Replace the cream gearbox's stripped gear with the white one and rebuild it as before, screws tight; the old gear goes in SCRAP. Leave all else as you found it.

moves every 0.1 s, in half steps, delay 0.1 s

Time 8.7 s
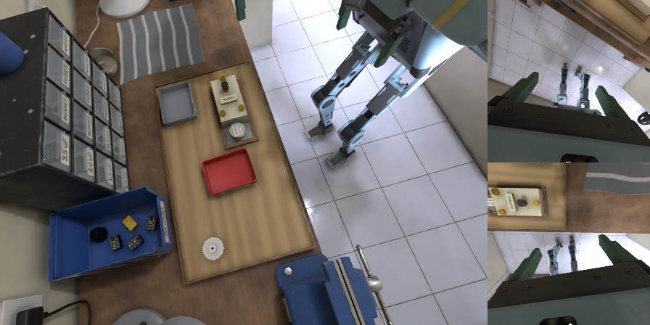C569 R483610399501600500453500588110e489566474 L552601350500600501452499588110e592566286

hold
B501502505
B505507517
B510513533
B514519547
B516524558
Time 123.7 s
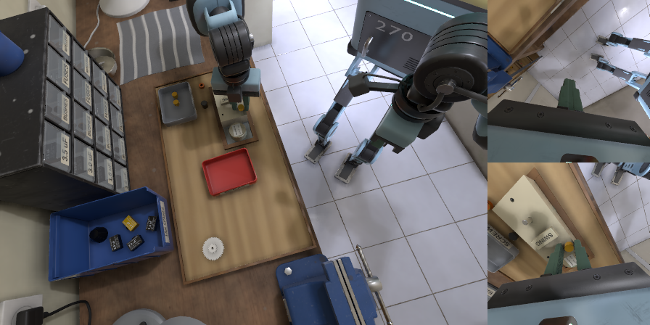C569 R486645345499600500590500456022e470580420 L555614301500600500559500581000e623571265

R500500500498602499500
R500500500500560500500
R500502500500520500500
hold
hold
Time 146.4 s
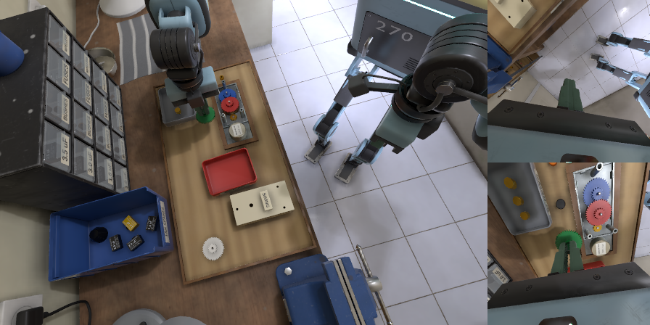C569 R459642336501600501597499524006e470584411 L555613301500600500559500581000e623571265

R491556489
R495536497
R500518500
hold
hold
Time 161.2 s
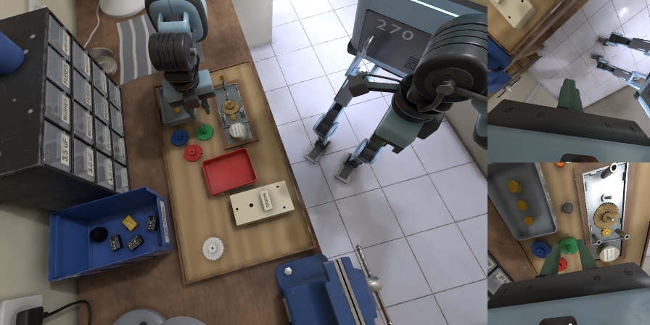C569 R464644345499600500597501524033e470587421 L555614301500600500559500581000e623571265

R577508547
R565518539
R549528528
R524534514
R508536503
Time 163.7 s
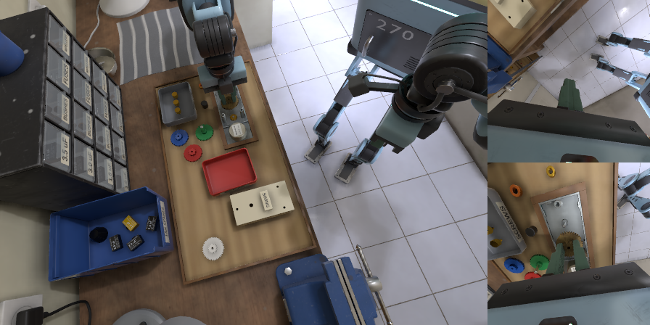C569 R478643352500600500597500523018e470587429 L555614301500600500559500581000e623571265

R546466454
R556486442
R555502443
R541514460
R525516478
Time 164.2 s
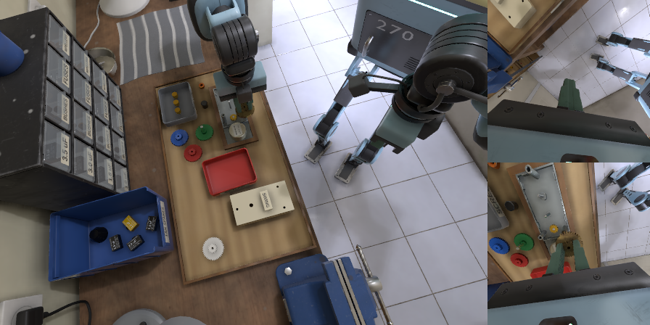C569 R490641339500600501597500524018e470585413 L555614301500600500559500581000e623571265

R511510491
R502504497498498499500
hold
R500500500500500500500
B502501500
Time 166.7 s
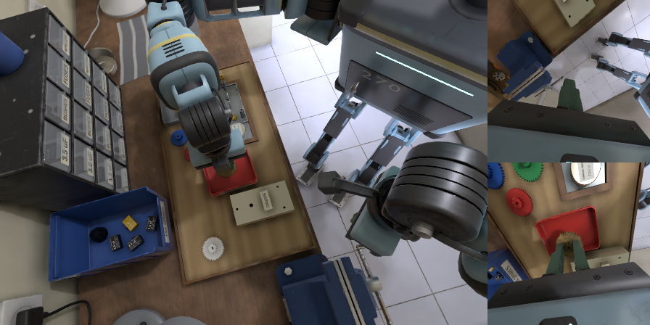C569 R476643300500600500597500524018e454585374 L540614264500600500558500581000e608571228

R500548500
R500554500
R498546499
R498526499
hold
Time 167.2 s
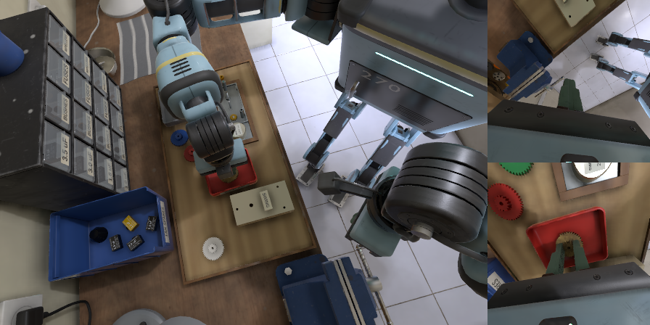C569 R476654300500600500597500524018e454591374 L540614264500600500558500581000e608571228

R502500501
hold
R500500500
hold
R500502500
R500508500
R500512500
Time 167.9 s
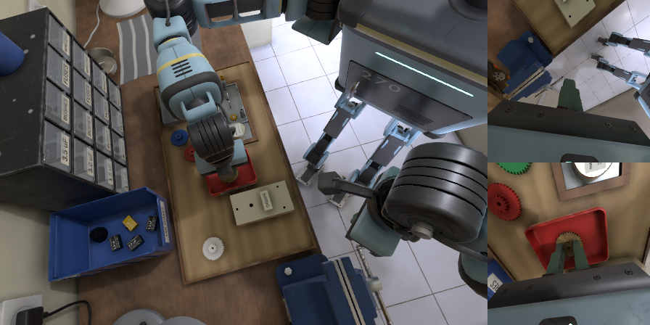C569 R476655300500600500597500524018e454591374 L540614264500600500558500581000e608571228

R500510500
R500500500
hold
hold
hold
hold
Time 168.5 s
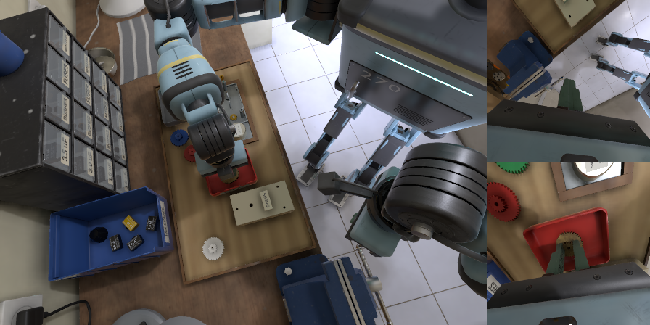C569 R476655300500600500597500524018e454591374 L540614264500600500558500581000e608571228

hold
R500500500500500500515
hold
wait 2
R500498500
R500478500
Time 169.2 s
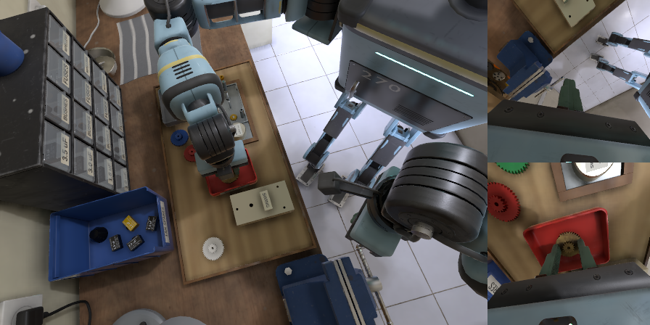C569 R476655301500600500597500524033e454591374 L540614264500600500558500581000e608571228

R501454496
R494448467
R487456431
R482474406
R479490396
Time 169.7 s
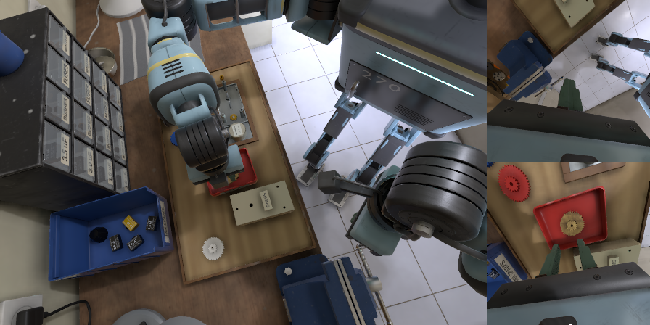C569 R474644287500600500597500524033e456587362 L540614264500600500558500581000e608571228

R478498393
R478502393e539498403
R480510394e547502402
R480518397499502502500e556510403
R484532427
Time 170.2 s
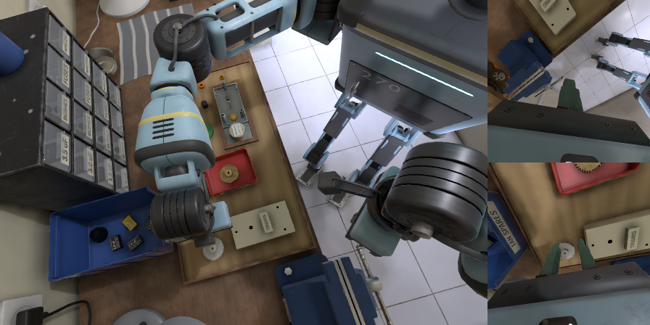C569 R467647256501600500597499524033e468588335 L540614263500600500558500581000e608571228

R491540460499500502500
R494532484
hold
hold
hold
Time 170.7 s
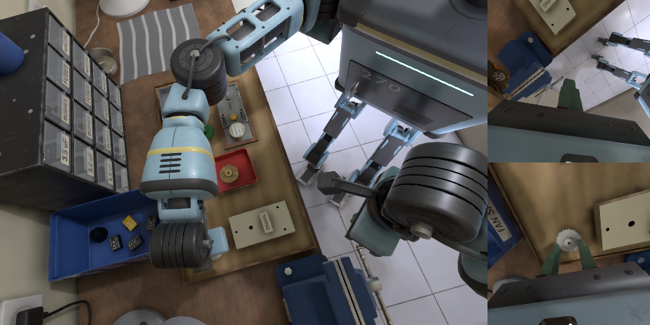C569 R466652253500600500597500524033e472591330 L540614264500600500558500581000e608571228

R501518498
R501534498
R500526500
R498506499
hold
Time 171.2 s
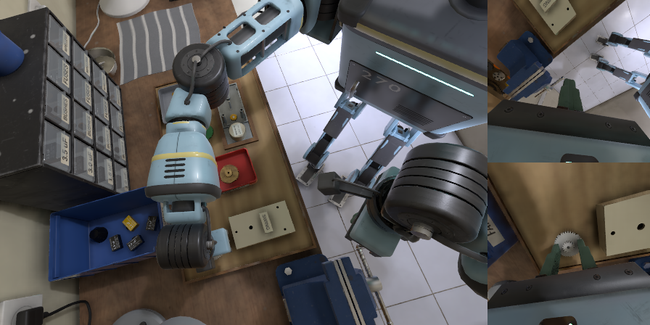C569 R466656253500600500597500524033e472594329 L540614264500600500558500581000e608571228

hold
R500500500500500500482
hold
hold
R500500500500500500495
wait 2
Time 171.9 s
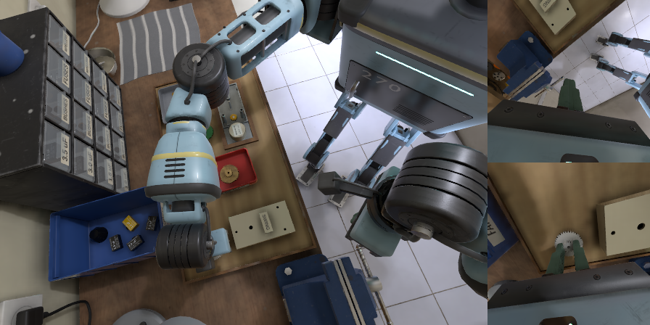C569 R466656253500600500597500524018e472594329 L540614264500600500558500581000e608571228

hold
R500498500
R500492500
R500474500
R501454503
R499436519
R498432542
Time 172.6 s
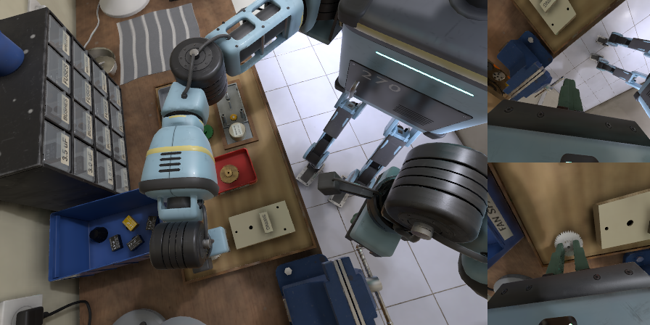C569 R467647254500600500597500524018e471589331 L540614263500600500558500581000e608571228

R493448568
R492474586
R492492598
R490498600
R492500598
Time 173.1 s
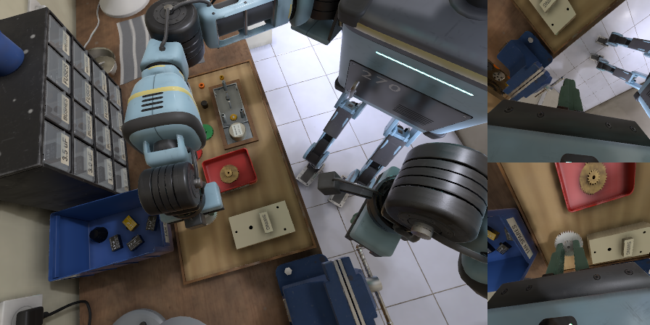C569 R464639277499600500597501524018e459585354 L540614264500600500558500581000e608571228

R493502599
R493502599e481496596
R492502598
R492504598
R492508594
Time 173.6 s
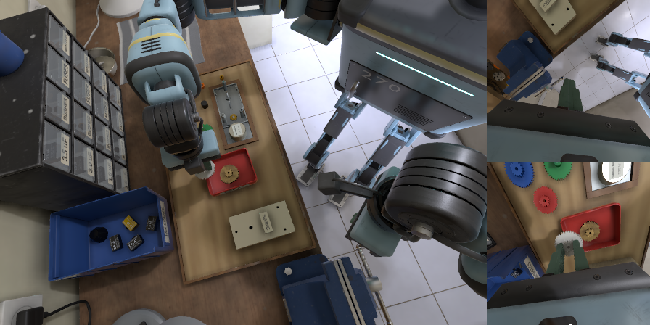C569 R463640305500600500597500524018e454586381 L540614264500600500558500581000e608571228

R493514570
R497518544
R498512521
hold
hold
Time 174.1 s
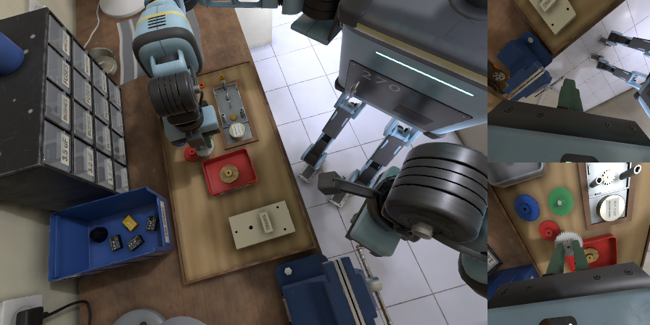C569 R462642316500600500597500524018e454588392 L540614264500600500558500581000e608571228

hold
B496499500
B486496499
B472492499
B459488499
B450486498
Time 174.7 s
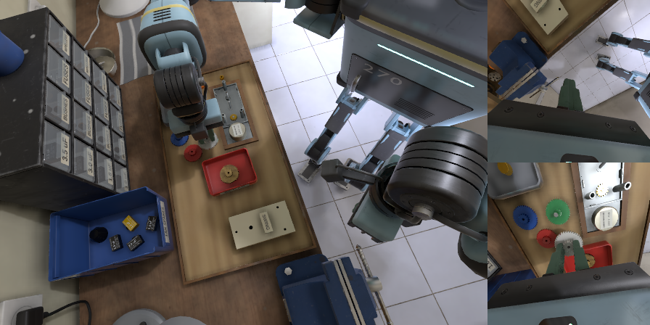C569 R467643329500600500597500524018e459588403 L545614277500600500559500581000e612571238

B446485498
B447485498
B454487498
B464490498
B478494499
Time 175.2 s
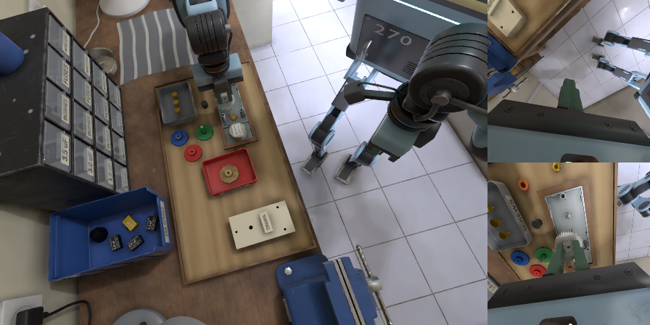C569 R477642355500600500597500523018e470588430 L555613302500600500559500581000e622571264

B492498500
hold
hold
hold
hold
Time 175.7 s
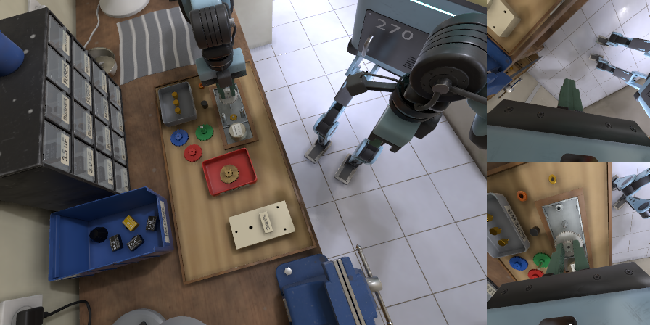C569 R477643354500600500597500523018e471588431 L555614301500600500559500581000e623571265

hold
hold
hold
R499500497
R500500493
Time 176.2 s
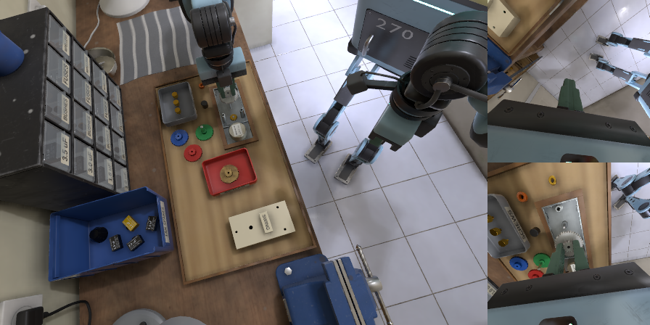C569 R477642355500600500597500523018e471588431 L555614302500600500559500581000e623571265

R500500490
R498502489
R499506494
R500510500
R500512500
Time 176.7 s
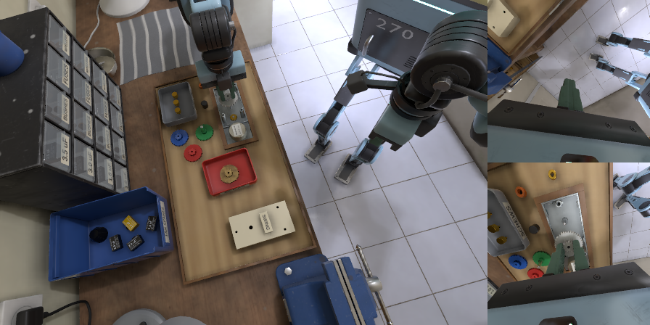C569 R477644353500600500597500523018e471588430 L555614302500600500559500581000e623571265

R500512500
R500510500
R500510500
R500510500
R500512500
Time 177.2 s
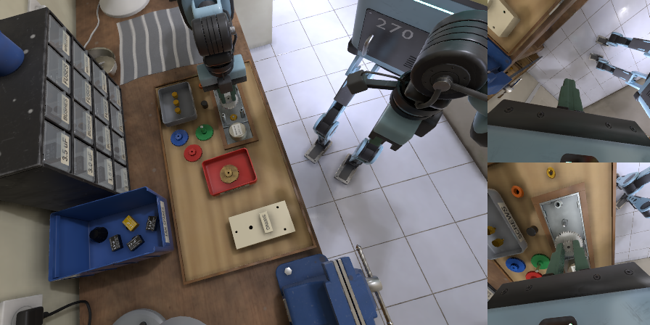C569 R477647353500600500597500523018e470589430 L555614302500600500559500581000e623571265

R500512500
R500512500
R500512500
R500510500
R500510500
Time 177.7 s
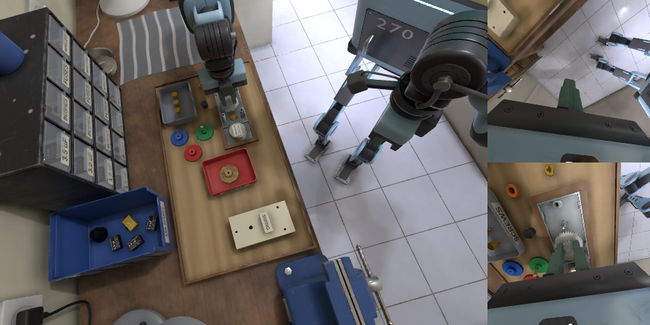C569 R477650353500600500597500523018e470590429 L555614302500600500559500581000e623571265

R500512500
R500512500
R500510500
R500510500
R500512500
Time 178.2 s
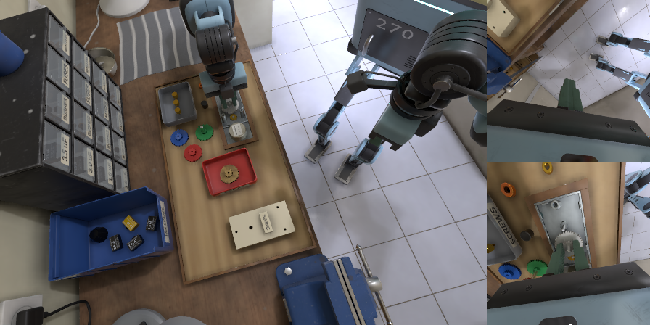C569 R477653353500600500597500523018e470592429 L555614302500600500559500581000e623571265

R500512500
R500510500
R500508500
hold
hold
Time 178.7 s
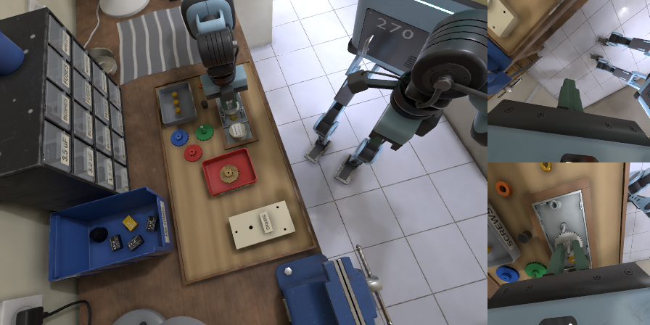C569 R477655353500600500597500523018e470592429 L555614302500600500559500581000e623571265

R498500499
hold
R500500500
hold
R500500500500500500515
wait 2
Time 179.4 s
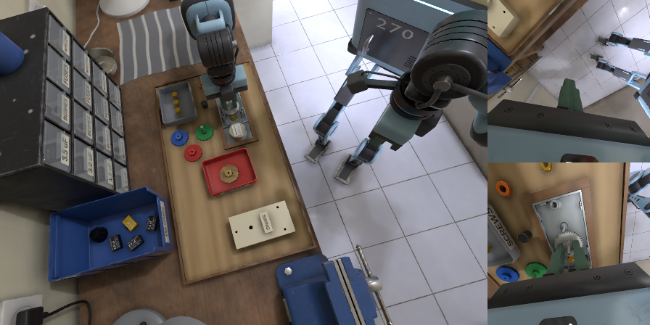C569 R477655353500600500597500523032e470592429 L555614302500600500559500581000e623571265

hold
hold
R500478500
R500450500
R477446487
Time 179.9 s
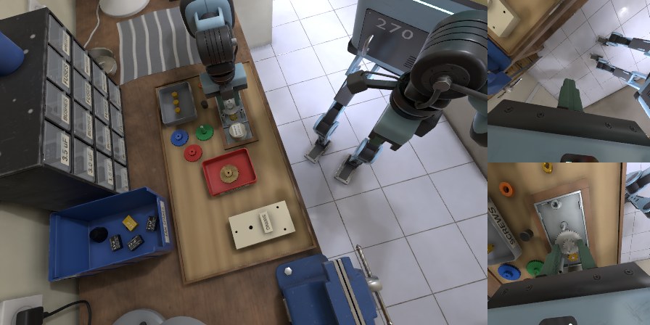C569 R477649353500600500597500523033e470591429 L555614302500600500559500581000e623571265

R446460469
R423478453
R415492447500498500500
R414500449e501492438
R414502449
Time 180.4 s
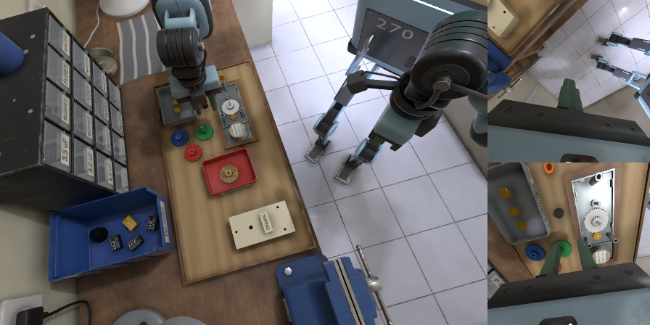C569 R455644340501600500597499524033e470589417 L555614302500600500559500581000e623571265

R414508449
R417524451
R438532463
R466540479
R486530493
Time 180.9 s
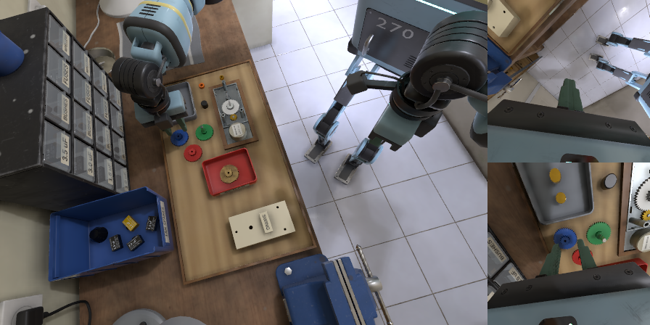C569 R439650330501600500597499524033e473591399 L555614302500600500559500581000e623571265

R496514499
hold
hold
R500510500500498500500
R498518499
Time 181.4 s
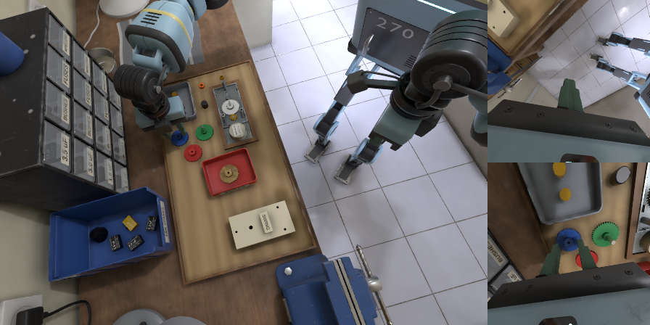C569 R439653330500600500597500524033e473593399 L555614302500600500559500581000e623571265

R498520499
R500518500
R502512501
hold
R500500500
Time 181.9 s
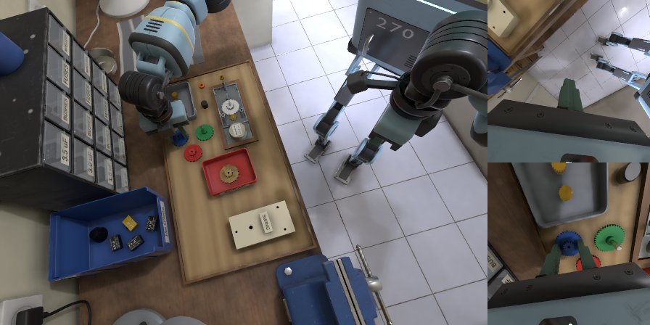C569 R439656330500600500597500524033e473594399 L555614302500600500559500581000e623571265

hold
R498500499500500500482
hold
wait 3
R500498500500500500495
R500492500
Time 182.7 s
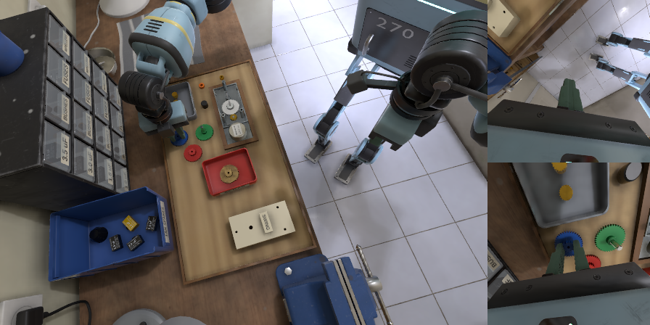C569 R439656330500600500597500525018e473594399 L555614302500600500559500581000e623571265

R500472500
R505454503
R522438517
R541434535
R560454555
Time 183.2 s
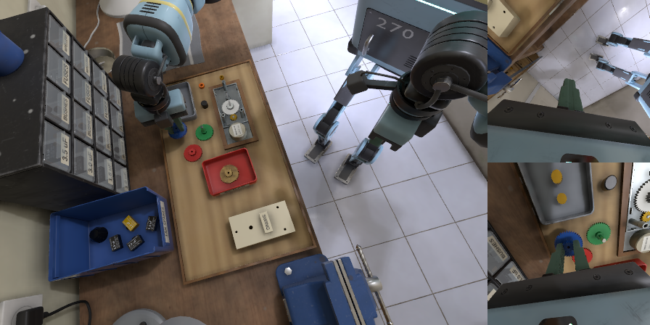C569 R445642335500600500597500525018e471589406 L555614302500600500559500581000e623571265

R575482568
R582496572e496492591
R583500573e500494585
R583504573
R578508570
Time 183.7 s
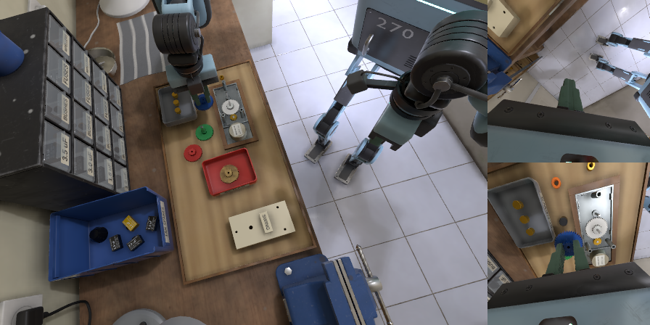C569 R467641355500600500597500525018e471588430 L555614302500600500559500581000e623571265

R562514554
R543520536
R522514517
R507506504500500500500
hold
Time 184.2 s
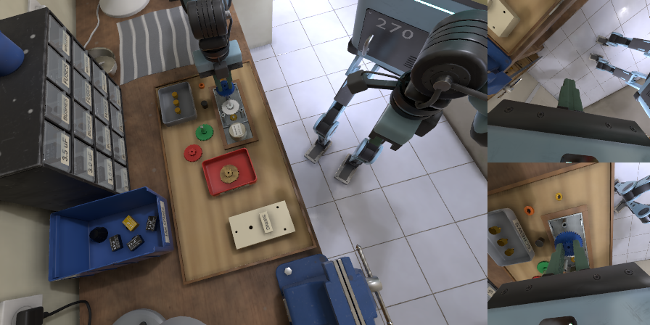C569 R475644362500600500597500524018e472589438 L555614302500600500559500581000e623571265

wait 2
R498502499
R499506497
R501510498
R500510500
R499510502
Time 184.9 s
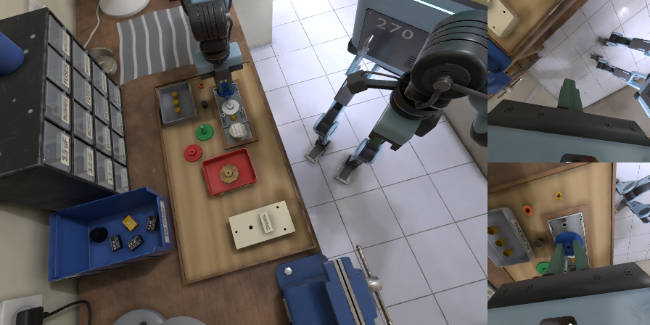C569 R475645361500600500597500525018e472590438 L555614302500600500559500581000e623571265

R500512500
R500512500
R500510500
R500510500
R500512500
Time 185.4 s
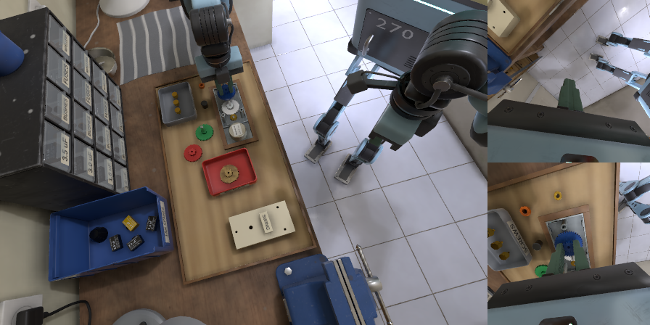C569 R475649361500600500597500525018e472591438 L555614302500600500559500581000e623571265

R500512500
R500512500
R500512500
R500512500
R500510500
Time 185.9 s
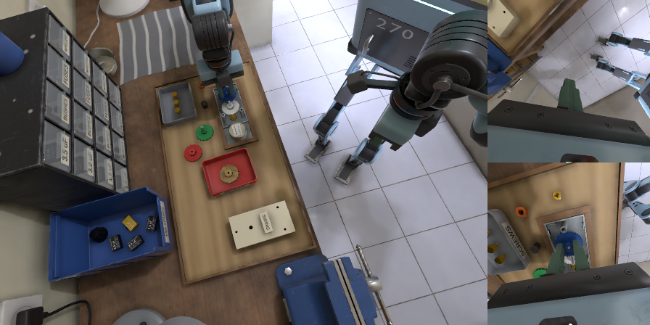C569 R475652361500600500597500525018e472592438 L555614302500600500559500581000e623571265

R500510500
R500510500
R500508500
hold
R500500500
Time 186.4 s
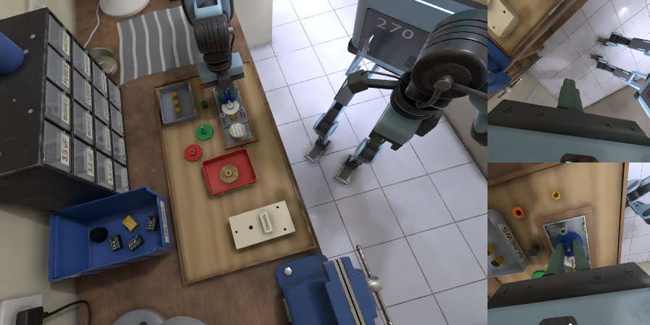C569 R475653361500600500597500525018e472592438 L555614302500600500559500581000e623571265

hold
hold
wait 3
R500500500500500500515
hold
hold
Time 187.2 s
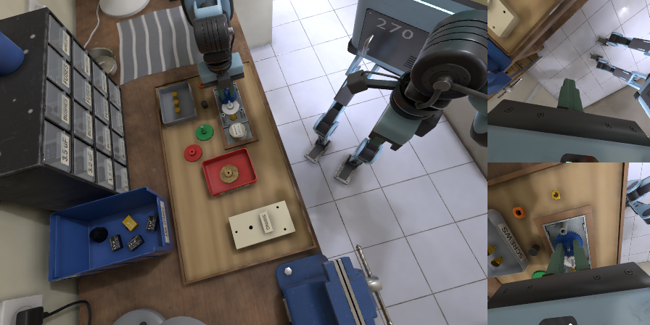C569 R475653361500600500597500525025e472592438 L555614302500600500559500581000e623571265

hold
R500498500
R500478500
R498456496
R485456473
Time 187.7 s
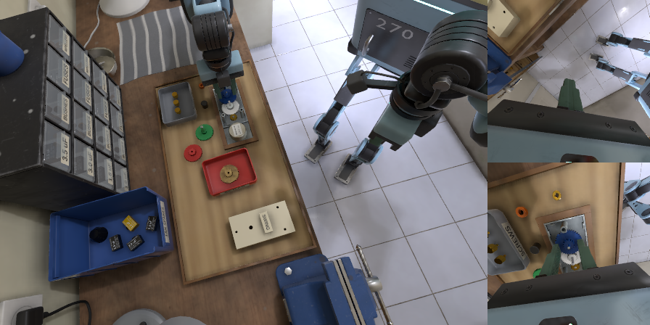C569 R475648361500600500597500524033e472591438 L555614302500600500559500581000e623571265

R469468443
R458486426
R455494421
R453498420e498492414
R454500418
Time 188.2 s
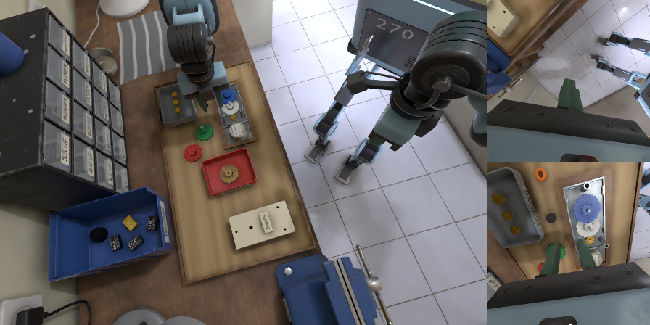C569 R462644340500600500597500524033e470589419 L555614302500600500559500581000e623571265

R454500418
R454504418
R456514422
R461526430
R472534452
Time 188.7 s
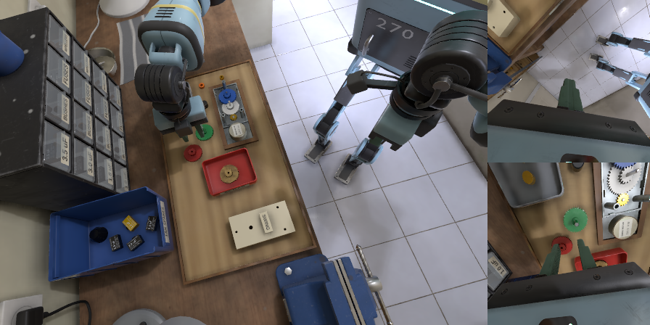C569 R451648319501600500597499525033e474591394 L555614302500600500559500581000e623571265

R484536477
R493526493
R497508498
hold
hold
R500508500500502500500
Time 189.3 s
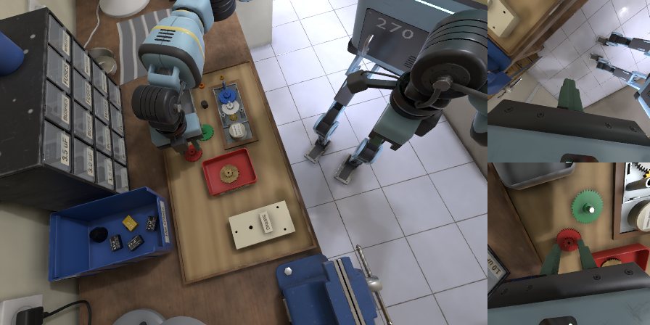C569 R450652317500600500597500525033e476593390 L555614302500600500559500581000e623571265

R500518500
R500522500
R500518500
R500510500
R500504500
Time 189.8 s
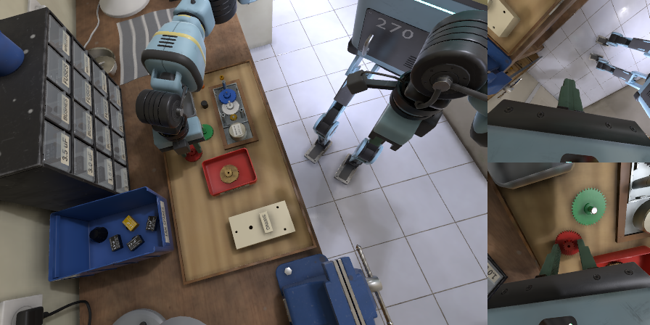C569 R450656318500600500597500524033e476595390 L555614302500600500559500581000e623571265

hold
hold
R500500500500500500482
hold
hold
R500500500500500500494
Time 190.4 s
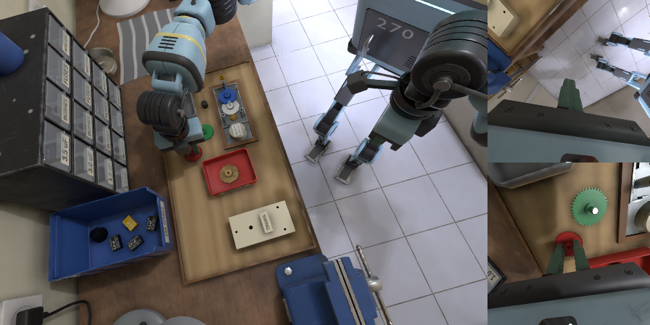C569 R450656317500600500597500524018e476595390 L555614302500600500559500581000e623571265

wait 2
R500498500
R500496500
R500482500
R500460500
R509442511
R525436531
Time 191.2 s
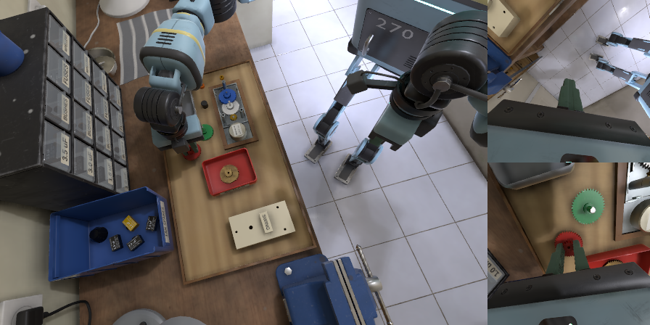C569 R450649318500600500597500524018e475592391 L555614302500600500559500581000e623571265

R539446553
R551470571e479480580
R560490579
R563500581
R563504581
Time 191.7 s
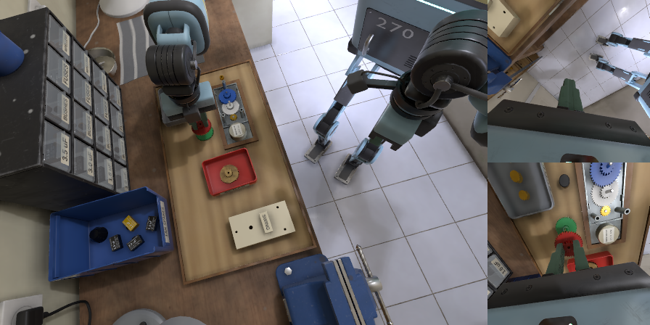C569 R463641334499600499597501524018e470588414 L555614302500600500559500581000e623571265

R562506580
R554510570
R538518550
R523518527
R509510511
